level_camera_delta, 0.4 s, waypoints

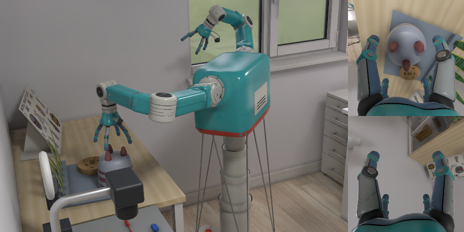R 79 485 2353, -58 76 28, -80 -46 -40, 126, tips 0 -73 123, 72 0 123, 0 72 123, -72 0 123. L -286 713 1643, -1 100 0, -21 -1 -98, 126, tips 0 73 123, 73 0 123, 0 -73 123, -73 0 123. Base. Camera 920, -2 35 94, 100 5 0

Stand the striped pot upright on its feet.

R500500500500500500500t500500500i500500500m500500500r500500500 L502508499500500500500t500502499i501500500m500499500r499500500 B500500500
